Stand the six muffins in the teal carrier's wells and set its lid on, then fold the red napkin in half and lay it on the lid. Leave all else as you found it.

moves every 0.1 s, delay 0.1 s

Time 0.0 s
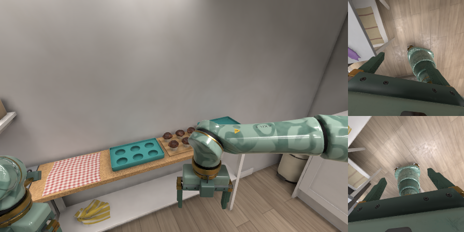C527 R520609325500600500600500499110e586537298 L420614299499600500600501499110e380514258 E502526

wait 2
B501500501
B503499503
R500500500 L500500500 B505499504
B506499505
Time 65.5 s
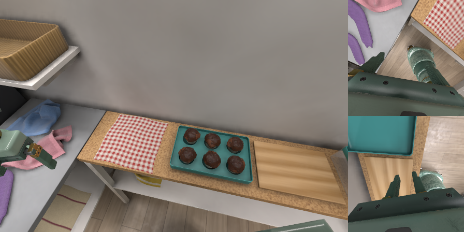C551 R647629287500600500507500400032e639539224 L408603287499600500599500517110e376503239 E492550

R549500486500509499500
R548500485500509499500
R549500485500508499500
R548500486500508499500e502507510
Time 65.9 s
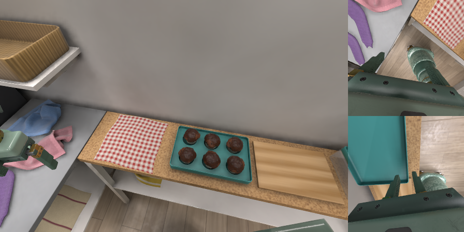C551 R672630281500600500492500400032e639541225 L408604287499600500599501517110e376504240 E492550

R546500487500508500500
R536500489500506500500
R525500493500504499500
R514500497
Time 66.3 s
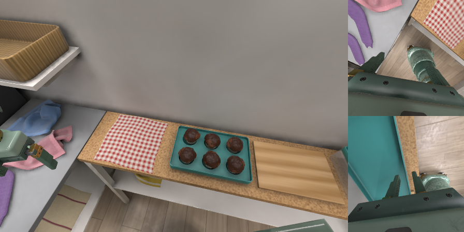C551 R688629276499600501483501402032e640544231 L408603287499600500599501517110e376504239 E492550

R506499499499501499500
hold
hold
hold
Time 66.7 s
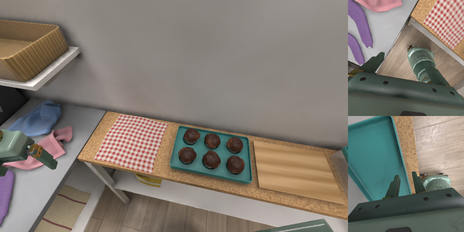C551 R690629276500600500482500402032e640544233 L408603287499600500599501517110e376504239 E492550

R497511501500501500497
R495522502500502500486
R496524502
R499521500e499510508
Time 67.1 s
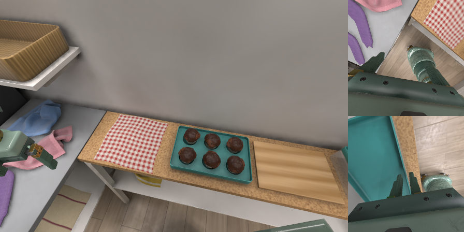C551 R688636276500600500480500402018e640546236 L408603287499600500599501517110e376504239 E492550

R500512500
hold
R500500499
R500500499500500500482
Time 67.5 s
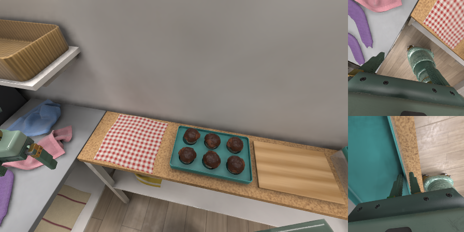C551 R688640276500600500480500402018e640548237 L408603287499600500599501517110e376504239 E492550

R500500500
hold
hold
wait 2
R499487500
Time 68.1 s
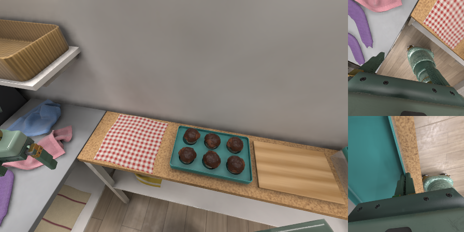C551 R688639276500600499480499402002e640548237 L408603287499600500599501517110e376504239 E492550

R498473500
R492462501
R483456503
R470463506e496485471
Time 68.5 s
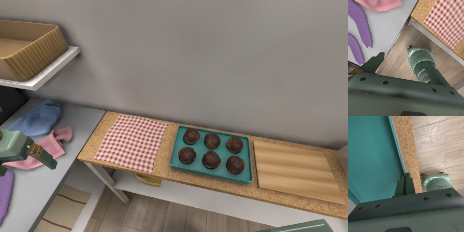C551 R684625277501600499480499402002e640540228 L408603287499600500599501517110e376504239 E492550

R459475509e495490474
R453487510e495493479
R450496510e496496485
R448500511e497499489
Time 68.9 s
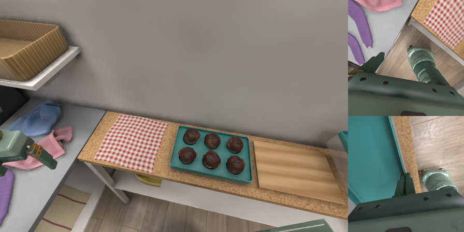C551 R662618281501600499480499402002e638537219 L408603287499600500599501517110e376504239 E492550

R448500511e498500493
R448500510e499500497
R448500510e500502500
R448499511
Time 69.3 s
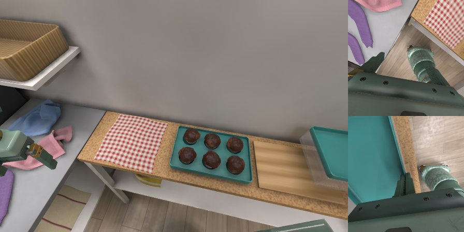C551 R642618285501600499480499402002e638536218 L408603287499600500599501517110e376503239 E492550

R449499511
R449500510
R449500510e504507518
R449499510
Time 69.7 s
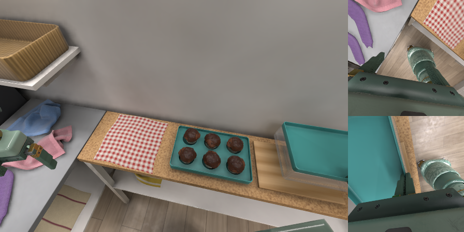C551 R619618289501600499480499402002e639538225 L408603287499600500599501517110e376503239 E492550

R449498511
R449499510
R450499511
R450499511
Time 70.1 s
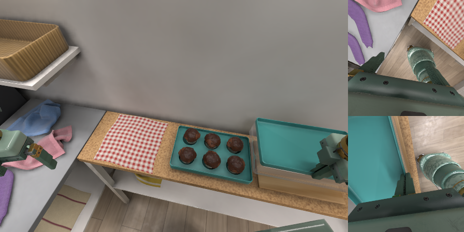C551 R597618293501600499480499402002e640540241 L408603287499600500599501517110e376503239 E492550

R449499510
R449499510
R449499510501499501500e485504557
R450499510e478502558
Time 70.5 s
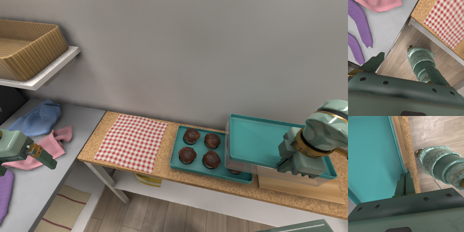C551 R571619298501600499480499402002e635543266 L408603287499600500599501517110e376504239 E492550

R450498511
R450499511
R450499510
R451499510
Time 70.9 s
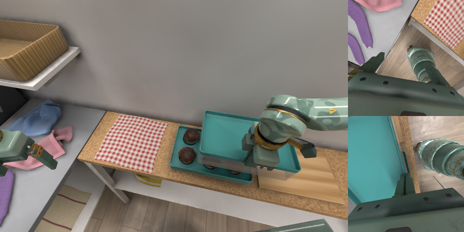C551 R549619302501600499480499402002e620545290 L408603287499600500599501517110e376504239 E492550

R453498510
R464498507
R476499504
R488499503
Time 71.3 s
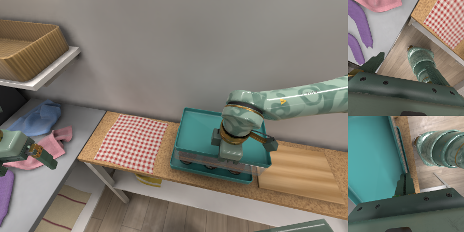C551 R534619304500600499481499402002e606548303 L408603287499600500599501517110e376504239 E492550

R496499501
R499500500
R500501500
hold
